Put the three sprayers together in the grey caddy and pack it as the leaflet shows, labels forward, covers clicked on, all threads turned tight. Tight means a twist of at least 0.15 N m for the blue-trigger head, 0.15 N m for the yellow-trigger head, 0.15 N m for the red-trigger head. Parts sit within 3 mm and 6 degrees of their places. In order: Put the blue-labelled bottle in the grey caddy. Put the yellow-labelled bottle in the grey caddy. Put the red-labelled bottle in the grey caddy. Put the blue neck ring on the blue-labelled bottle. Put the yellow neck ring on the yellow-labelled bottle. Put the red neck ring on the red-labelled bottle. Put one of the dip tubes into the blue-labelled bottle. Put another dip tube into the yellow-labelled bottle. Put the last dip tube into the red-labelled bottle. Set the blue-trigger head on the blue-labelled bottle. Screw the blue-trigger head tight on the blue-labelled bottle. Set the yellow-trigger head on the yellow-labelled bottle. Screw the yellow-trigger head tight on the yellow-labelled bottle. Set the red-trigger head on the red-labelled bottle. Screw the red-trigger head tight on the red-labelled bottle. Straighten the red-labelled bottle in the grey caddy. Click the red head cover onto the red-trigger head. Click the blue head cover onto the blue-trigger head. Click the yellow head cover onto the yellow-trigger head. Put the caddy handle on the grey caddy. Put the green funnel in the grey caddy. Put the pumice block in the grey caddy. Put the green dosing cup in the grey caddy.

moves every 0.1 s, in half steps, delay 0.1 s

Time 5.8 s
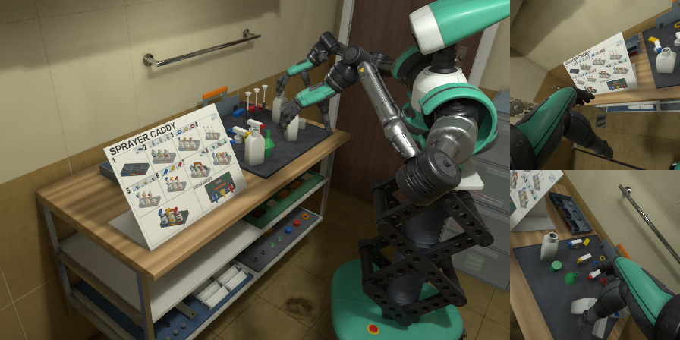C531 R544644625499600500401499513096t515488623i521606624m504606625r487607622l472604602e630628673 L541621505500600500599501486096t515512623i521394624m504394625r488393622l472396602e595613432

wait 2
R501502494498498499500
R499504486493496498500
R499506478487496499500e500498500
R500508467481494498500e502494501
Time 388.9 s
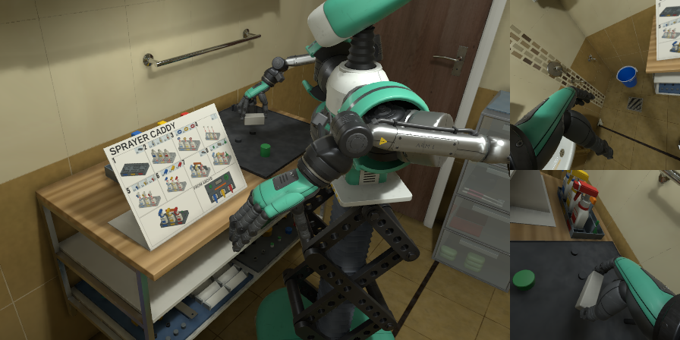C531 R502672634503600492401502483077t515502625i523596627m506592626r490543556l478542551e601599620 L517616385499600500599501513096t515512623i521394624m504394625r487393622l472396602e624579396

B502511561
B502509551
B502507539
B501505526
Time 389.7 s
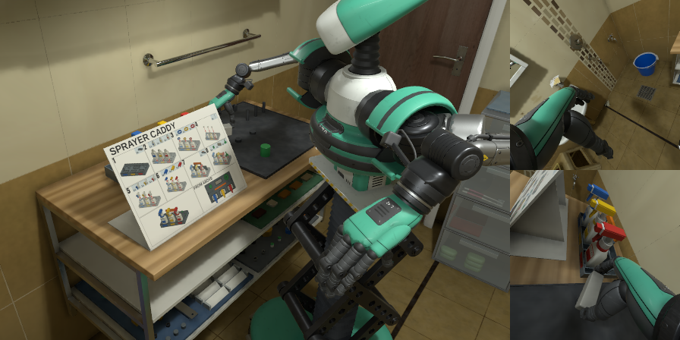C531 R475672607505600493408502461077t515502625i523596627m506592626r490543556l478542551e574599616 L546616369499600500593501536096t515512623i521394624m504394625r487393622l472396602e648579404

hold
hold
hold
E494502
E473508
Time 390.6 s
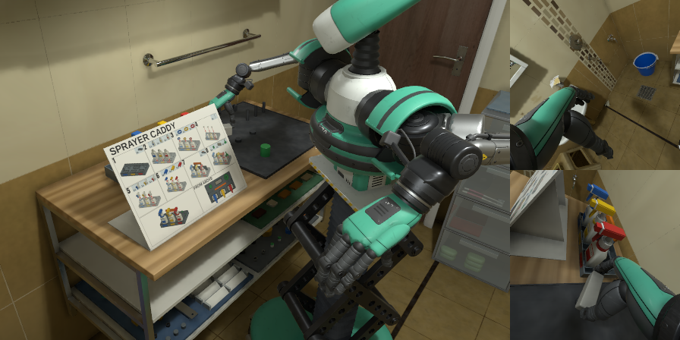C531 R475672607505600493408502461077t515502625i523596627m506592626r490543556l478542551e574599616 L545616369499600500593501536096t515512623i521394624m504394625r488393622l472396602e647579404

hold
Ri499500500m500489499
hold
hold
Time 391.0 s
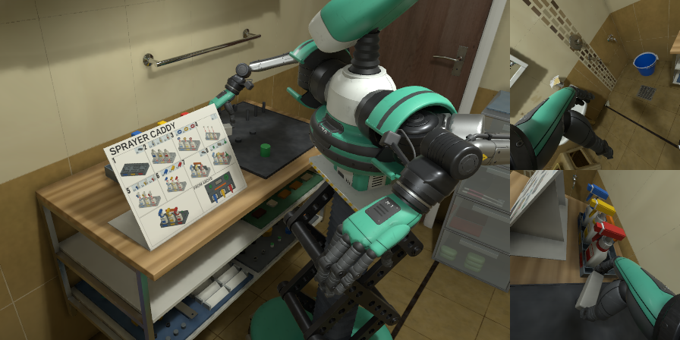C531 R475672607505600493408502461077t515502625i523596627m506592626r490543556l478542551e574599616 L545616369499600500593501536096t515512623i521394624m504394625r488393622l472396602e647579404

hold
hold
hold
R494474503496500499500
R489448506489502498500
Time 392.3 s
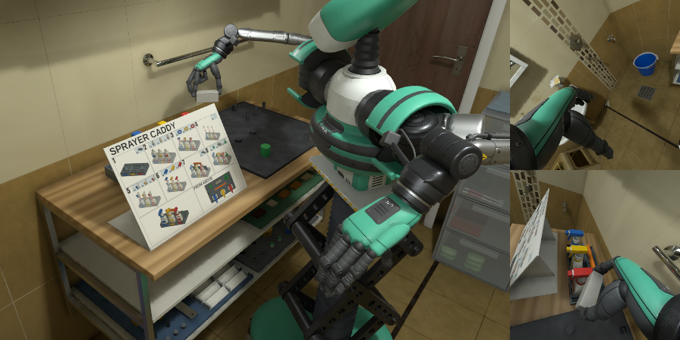C531 R462635602505597474405496468077t515502625i524596627m506592626r490543556l478542551e566595618 L545616369499600500593501536096t515512623i521394624m504394625r488393622l472396602e647579404

R432444429519512512500
R429458426522510512500
R421472430526508513500
R415494435529506513500
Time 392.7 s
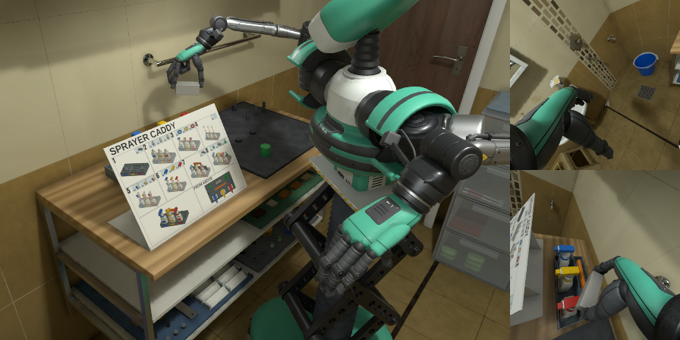C531 R447624588496599488404493474077t514502625i524596627m506592626r490543556l478542551e555591620 L545616369499600500593501536096t515512623i521394624m504394625r488393622l472396602e647579404

R413524450532502513500
R415552468533496514500
R426574492532490513500
R438588508527488512500
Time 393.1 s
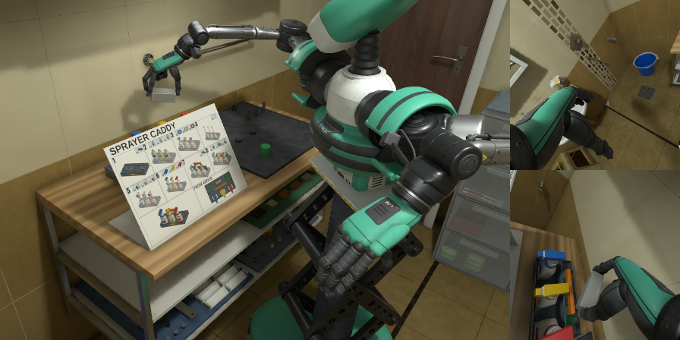C531 R429631579487599510405490472077t514502625i524596627m506592626r490543556l478542551e536590619 L545616369499600500593501536096t515512623i521394624m504394625r488393622l472396602e647579404

R447596519523486510500
R453600525522482509500t501517500i499500500
R457602526517478505500
R460604526511476502500
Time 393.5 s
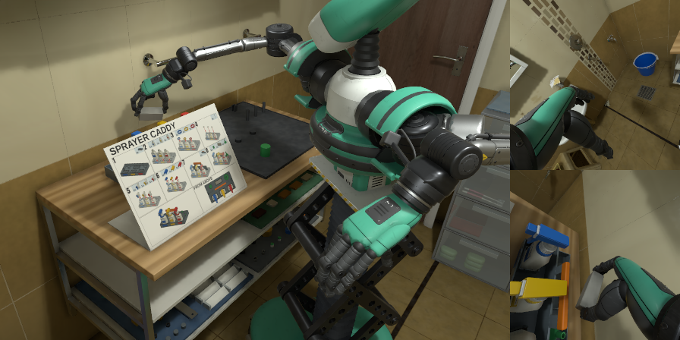C531 R417650582479595523409490460077t515502625i524596627m506592626r490543556l478542551e526593617 L545616369499600500593501536096t515512623i521394624m504394625r488393622l472396602e647579404

R467600524503472497500
R475592521495468490500
R484570518489470485500
R491548510485474481500
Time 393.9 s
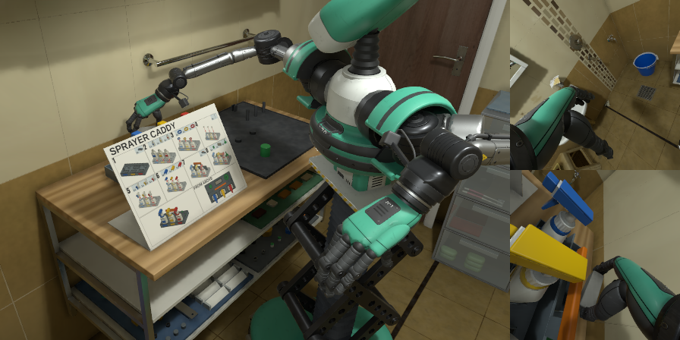C531 R410670586479596519419494442077t515502625i523596627m506592626r490543556l478542551e518599613 L545616369499600500593501536096t515512623i521394624m504394625r488393622l472396602e647579404

R497534503482476478500
R501526499482476475500
R501524499482478475500e453524465
R501524499483480474500
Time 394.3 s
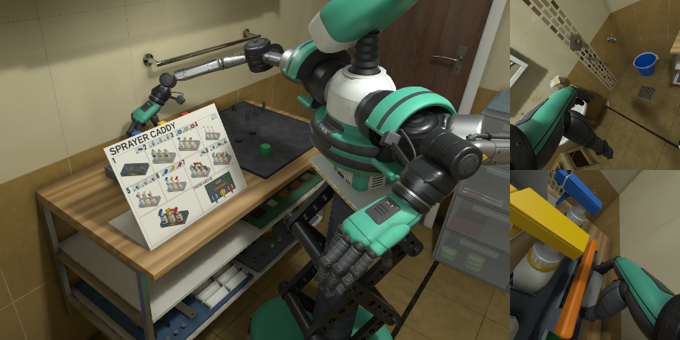C531 R410678586493600504430498429077t515502625i523596627m506592626r490543556l478542551e509605608 L545616369499600500593501536096t515512623i521394624m504394625r488393622l472396602e647579404

R499522499488484478500
R501526499491488483500
R501520499
R501514499500498497500
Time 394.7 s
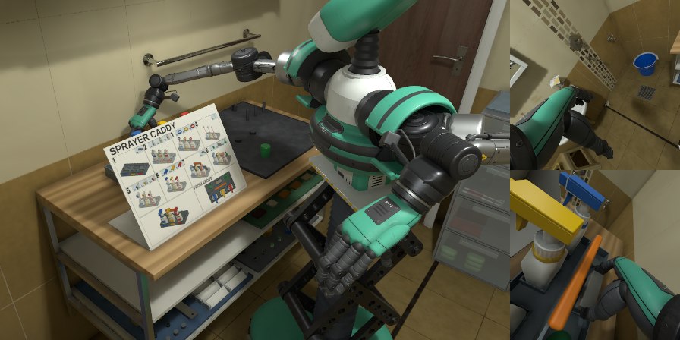C531 R411683585508600496438501422077t515502625i523596627m506592626r490543556l478542551e499610599 L545616369499600500593501536096t515512623i521394624m504394625r488393622l472396602e647579404

R501508501t499516500
hold
hold
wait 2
R500498500
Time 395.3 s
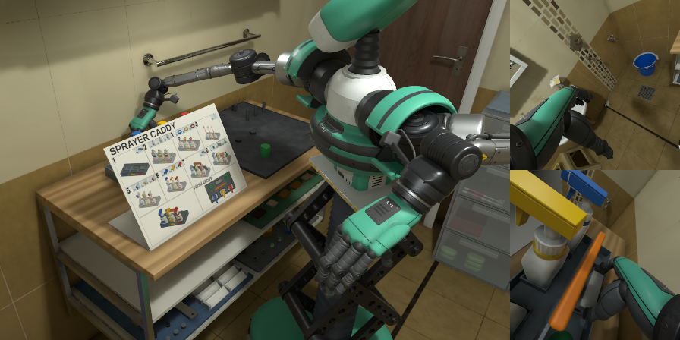C531 R411685585508600496438502421077t515502625i523596627m506592626r490543556l478542551e498612598 L545616369499600500593501536096t515512623i521394624m504394625r488393622l472396602e647579404

R499498499
hold
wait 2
R504506501490496499500
R506514503483494498500
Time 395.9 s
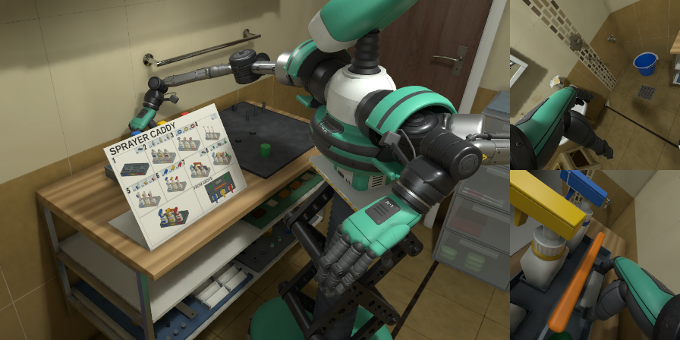C531 R410684585508600496438502422077t515502625i523596627m506592626r490543556l478542551e498612598 L545616369499600500593501536096t515512623i521394624m504394625r488393622l472396602e647579404

R504520501487496496500
R500518500
hold
hold
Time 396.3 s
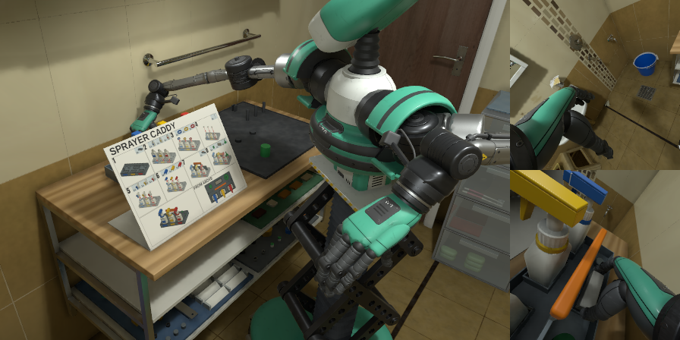C531 R411688585510599488440496420077t515502625i523596627m506592626r490543556l478542551e495616593 L545616369499600500593501536096t515512623i521394624m504394625r488393622l472396602e647579404

R500502500
hold
R500502500
R500510500
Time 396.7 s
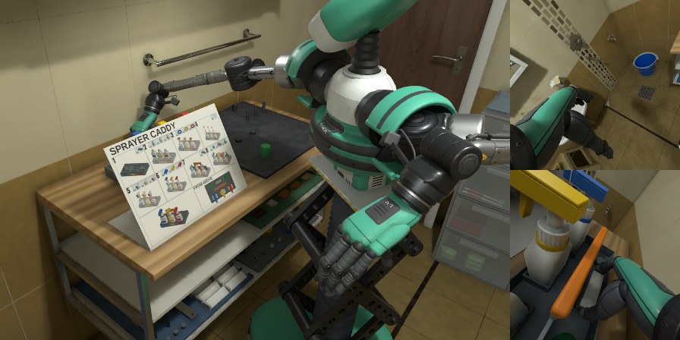C531 R411688585510599489440497420077t515502625i523596627m506592626r490543556l478542551e495616592 L545616369499600500593501536096t515512623i521394624m504394625r488393622l472396602e647579404

R500516500500498500500
R500512500
hold
hold
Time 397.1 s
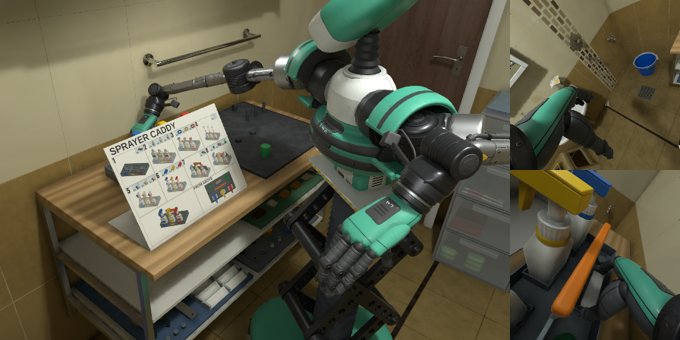C531 R411691585510599489441497419077t515502625i523596627m506592626r490543556l478542551e493618590 L545616369499600500593501536096t515512623i521394624m504394625r488393622l472396602e647579404

Rt499512501m500492500
Rt500504500m500497500
Rt500499500i500501500m500501500
Rt500499500i500502500m500501500
Rt500499500m500502500
Rt500498500m500502500
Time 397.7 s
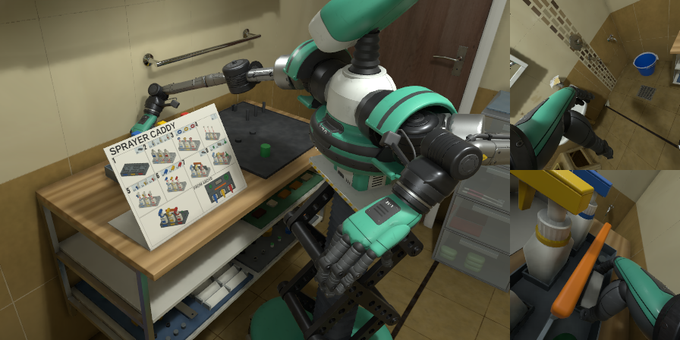C531 R411691585510599489441497419080t515500624i523597627m506594626r490543556l478542551e493618590 L545616369499600500593501536096t515512623i521394624m504394625r488393622l472396602e647579404

Rt500496500m500504500
R500498500
hold
hold
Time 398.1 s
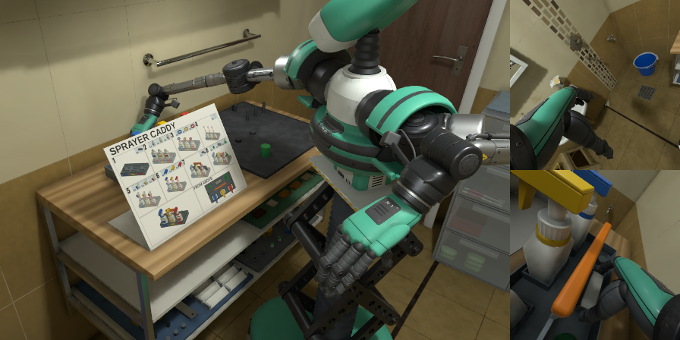C531 R411691585510599489441497419086t515496624i523597627m506597626r490543556l478542551e493618590 L545616369499600500593501536096t515512623i521394624m504394625r488393622l472396602e647579404

hold
Rt500496500i500505499m500505500r500500503l501498502
Ri500507498r500499504l501497503
Rt500496500i501507498r500498507l500498505
Ri501505499
Rr500500504l500500503
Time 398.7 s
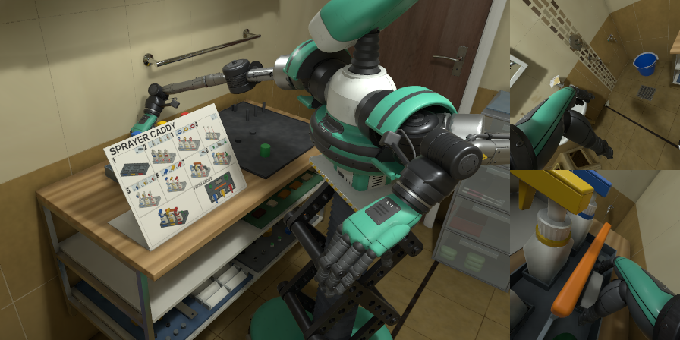C531 R411691585510599489441497419096t515491624i523603625m506602626r490541560l479539554e493618590 L545616369499600500593501536096t515512623i521394624m504394625r488393622l472396602e647579404

Rr500500502
Rr500500502l501500502
Ri499500500
Ri500499500r500500502l500500502
hold
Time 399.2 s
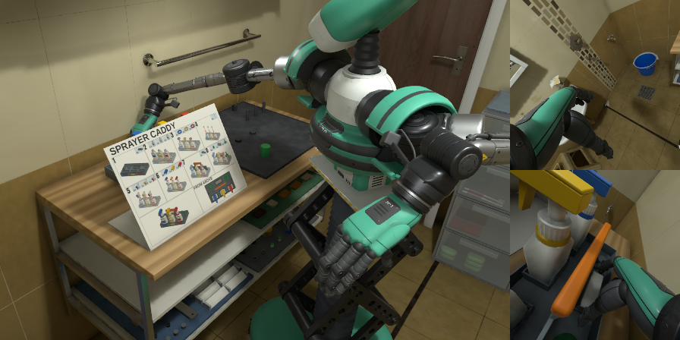C531 R411691585510599489441497419096t515491624i523603625m506602626r490541565l479539558e493618590 L545616369499600500593501536096t515512623i521394624m504394625r488393622l472396602e647579404

Rl500500501
R500488500
R500470500
R501466501
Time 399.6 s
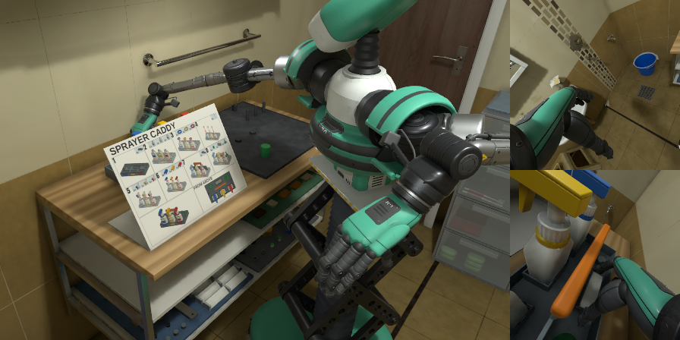C531 R411689585510599489441497419095t515491624i523598627m506602626r490541566l479539559e493617590 L545616369499600500593501536096t515512623i521394624m504394625r488393622l472396602e647579404

R501480501
hold
hold
hold
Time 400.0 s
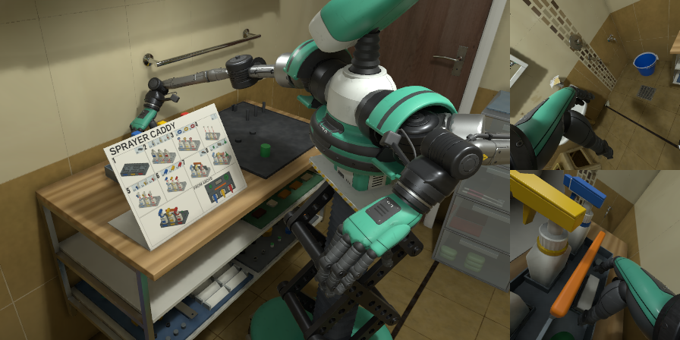C531 R411686585510599489441497419094t515491624i523598627m506602626r490541566l479539559e495615593 L545616369499600500593501536096t515512623i521394624m504394625r488393622l472396602e647579404

hold
R499490499506504505500t500505501i500503499m500498500
R499480499513508512500t500511501i500497499m500493500
R500468500522514520500t500514501i500494499m500489500
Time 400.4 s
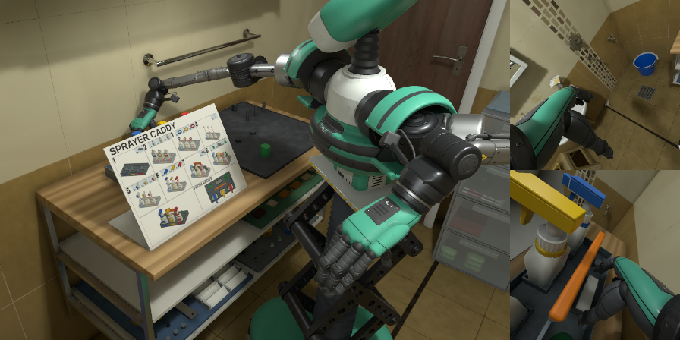C531 R411684585508599491439498420092t515493624i523598627m506601626r490541566l479539559e496614595 L545616369499600500593501536096t515512623i521394624m504394625r488393622l472396602e647579404

R499460499527520527500t500511500m500489500
R499452501527530533500t500508500i500492499m500489500
R500448500524538536500t500503500i500497500m500496500
R508436494520538532500t500502500i500496500m500496500
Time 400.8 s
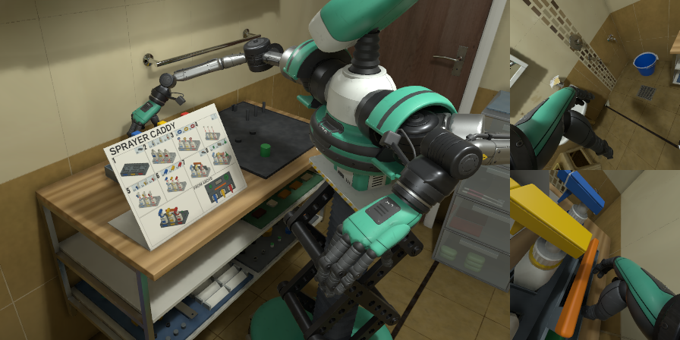C531 R410676587488599511426498432066t515507625i523589626m506587626r490541566l479539559e509604608 L545616369499600500593501536096t515512623i521394624m504394625r488393622l472396602e647579404

R515426487515534525500t500502500i500499500m500498499
R523416483509532517500t500499500i501500500
R530408482502530510500t500502500i500499500m500498500
R536402482493526502500t501515499i500492500m500492499r500500498l500500498e537486515
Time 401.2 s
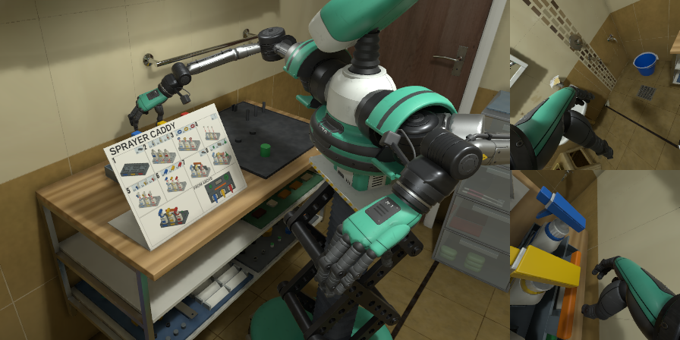C531 R414660584477594524413491452063t515508625i524588626m506585625r490541566l479539559e521596615 L545616369499600500593501536096t515512623i521394624m504394625r488393622l472396602e647579404

R540402480487524496500t500501500i500497500m500500501r500499500l501500500e536490511
R546404483483520492500t500497500m500502500l500500501
R553412487480514489500l500500501
R565440509481492488500
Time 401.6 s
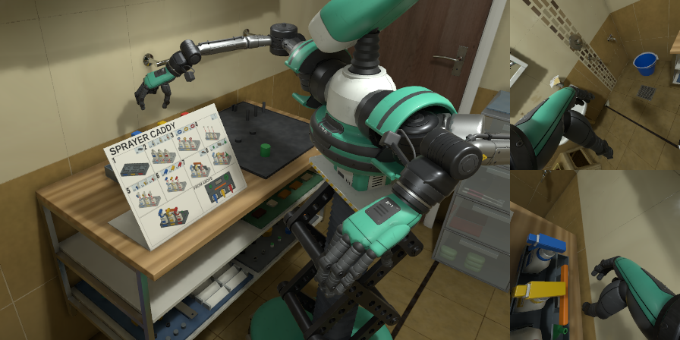C531 R423639581481597518406488467058t515511625i524584626m506584625r490540566l479539560e529593618 L545616369499600500593501536096t515512623i521394624m504394625r488393622l472396602e647579404

R578474534485470486500
R583508555490452488500
R580528563493442490500e568510506
R578538563494440492500e554526503
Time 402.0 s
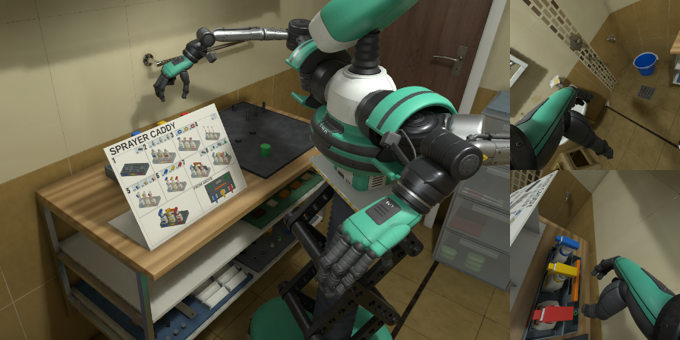C531 R439636588486599507416492447061t515509625i524585626m506585625r490540566l479539560e544589620 L546616369499600500593501536096t515512623i521394624m504394625r488393622l472396602e647579404

R579542559494438492500
R581546553495438493500
R585548546495440493500
R589550536498442493500
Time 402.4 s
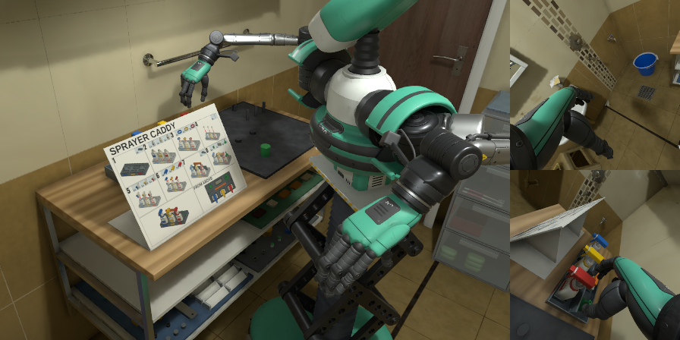C531 R456645599489599500445494417061t515509625i524585626m506585625r490540566l479539560e554594620 L545616369499600500593501536096t515512623i521394624m504394625r488393622l472396602e647579404

R593552529500446492500
R593554520501448493500
R594556513500450494500
R595556506500452494500
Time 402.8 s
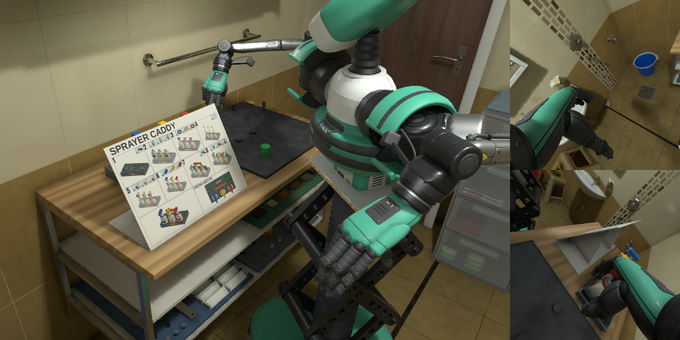C531 R475656605494600498480497402061t515509625i524585626m506585625r490540566l479539560e560596620 L545616369499600500593501536096t515512623i521394624m504394625r488393622l472396602e647579404

R596554505500454494500
R598552500501456496500
R599550496501458496500
R600546492501460496500
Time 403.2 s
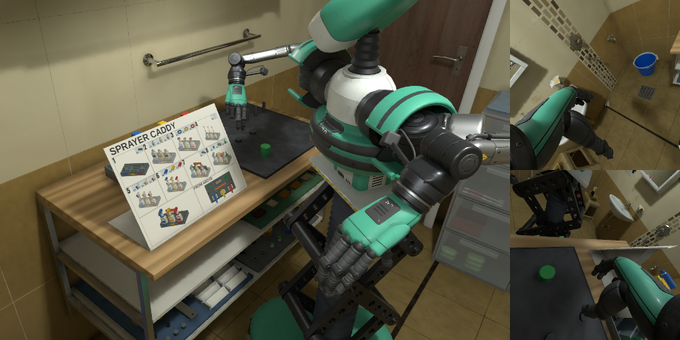C531 R495668605497600499512499401061t515509625i524585626m506585625r490540566l479539560e567596618 L545616369499600500593501536096t515512623i521394624m504394625r488393622l472396602e647579404

R596542488501464496500e539494487
R580538487501470496500
R559532492500478497500
R534524496501488499500
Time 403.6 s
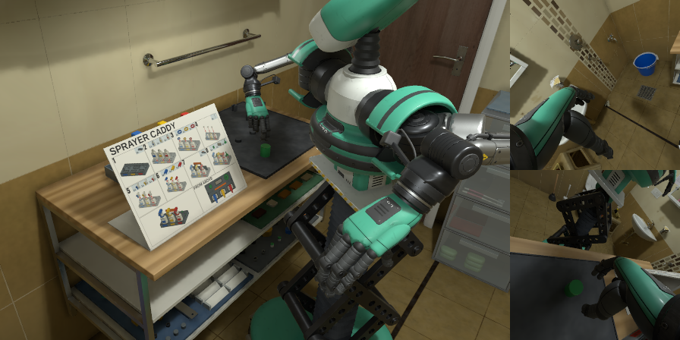C531 R514677603500600500535500406061t515509625i524585626m506585625r490540566l479539560e576594615 L546616369499600500593501536096t515512623i521394624m504394625r488393622l472396602e647578404

R511518500
R500510500
hold
hold
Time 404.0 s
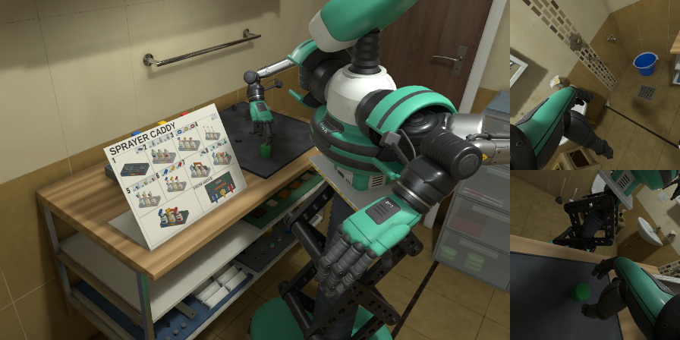C531 R517680603500600500538500408061t515509625i524585626m506585625r490540566l479539560e577594615 L545616369499600500593501536096t515512623i521394624m504394625r488393622l472396602e647578404

hold
R501510501t500504500i500496500m500495500
R504524504499500499500
R504532504t500504500i500496500m500495500
R503536503t500504500i500495500m500495500
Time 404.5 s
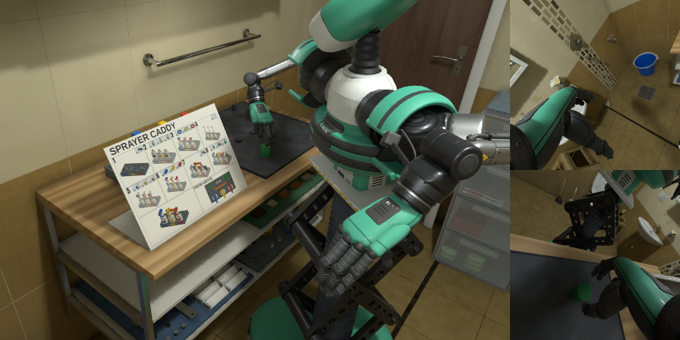C531 R517682603500600500538500408055t515512625i524582626m506581625r490540566l479539560e576594615 L545616369499600500593501536096t515512623i521394624m504394625r488393622l472396602e647578404

R501532501i500495500m500495500
R501524501t500504500i500495500m500495500
R500512500t500504500i500494500m500495500
R501504499t500504500i500494500m500495500
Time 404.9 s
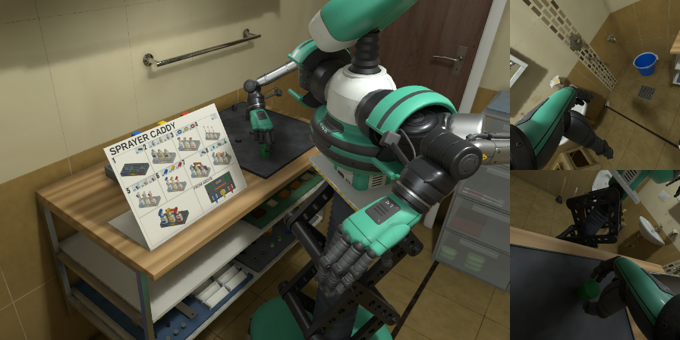C531 R517689604501600500538500408046t515515625i524576626m506575625r490540566l479539560e573596616 L545616369499600500593501536096t515512623i521394624m504394625r488393622l472396602e647578404

Rt500505500i500494500m500495500
Rt500505500i500494500m500495500
Rt500505500i500494500m500495500
Rt500501500i500498500m501500500
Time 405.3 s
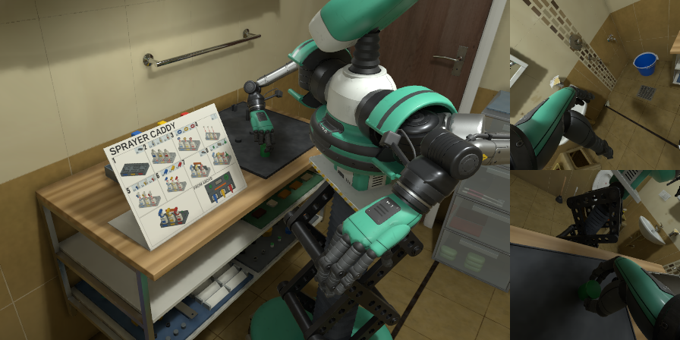C531 R518690603500600500538500408034t515520625i524569626m506569625r490540566l479539560e573596616 L545616369499600500593501536096t515512623i521394624m504394625r488393622l472396602e647578404

Rt500507498i499497499m500498499r500501499
R500498500t501513497i499495498m500496498r500500497l501500498
R500490500t501517496i499492498m499493498
R496476502t501515497r500500497l501501497
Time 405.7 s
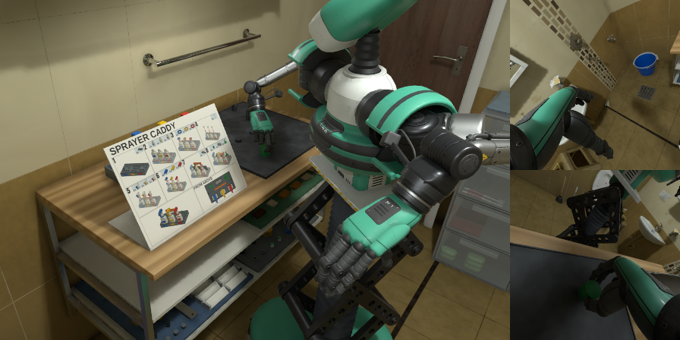C531 R518690603500600500538500408032t515522624i524568626m506569625r490540565l479539559e573596616 L545616369499600500593501536096t515512623i521394624m504394625r488393622l472396602e647578404

R479450502500504500500t501515497i499491498m500493498r500500497
R458428505500510500500l500500497e504496498
R441416508500512500500r500500497l500500498
R433416511500514500500
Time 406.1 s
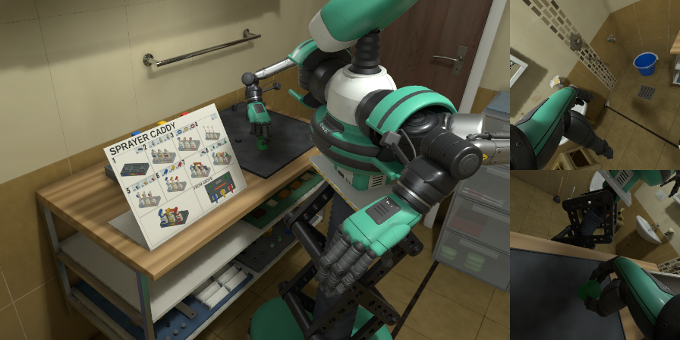C531 R513680604500600500535500406031t515522624i524568626m506568625r491540562l479540556e574595616 L545616369499600500593501536096t515512623i521394624m504394625r488393622l472396602e647579404

R430416511500516500500r499500497l500501498
R427418509500518500500
R422422505500520500500
R416428499500522500500r500501498l500501498
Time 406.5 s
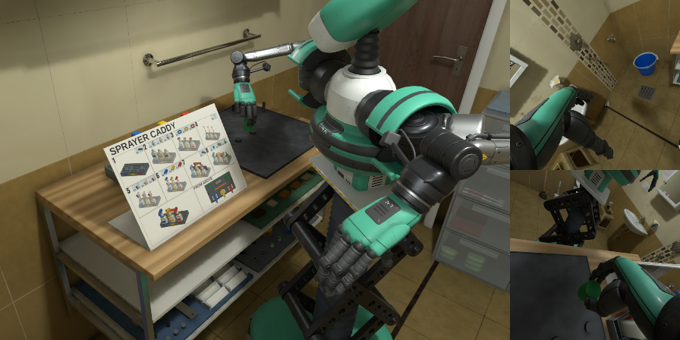C531 R499662606500600500524500403031t515522624i524568626m506568625r490540558l479540553e569594618 L545616369499600500593501536096t515512623i521394624m504394625r488393622l472396602e647579404

R409438492500524500500
R406446487500526500500
R403456481501528501500t502515497r500502499l500501499
R400464476501530501500
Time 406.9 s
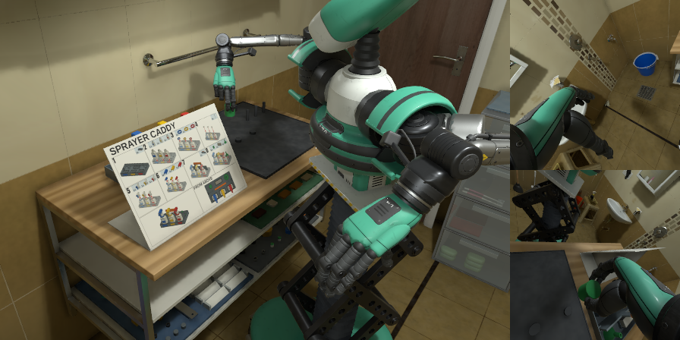C531 R481649605501600499508499400031t515522624i524568626m506568625r490541557l478541551e557594620 L545616369499600500593501536096t515512623i521394624m504394625r488393622l472396602e647579404

R397474470501532501500
R397480467501532501500
R395488466501532501500
R395490463501534501500
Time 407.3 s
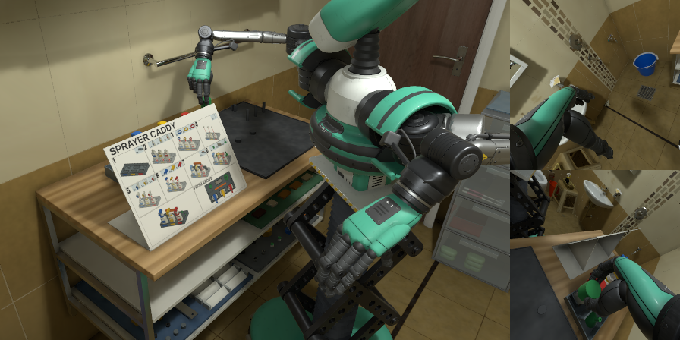C531 R460642599501600499485500401031t516522624i524568626m506568625r490542556l478542551e542594620 L545616369499600500593501536096t515512623i521394624m504394625r488393622l472396602e647579404

R395492463501534501500
R397492465503534503500
R397494465503534503500
R397496462502534504500
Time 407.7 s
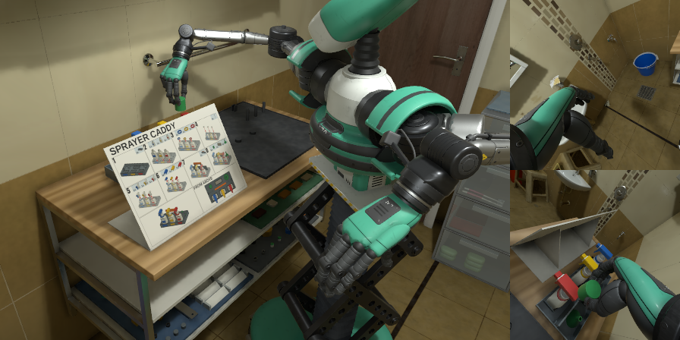C531 R438640591501600500462500407031t516522624i524568626m506568625r490542556l478542551e527595617 L545616369499600500593501536096t515512623i521394624m504394625r488393622l472396602e647579404

R397500462500534503500
R398508460501534501500
R402524459503532503500
R408538456503530503500e437508456
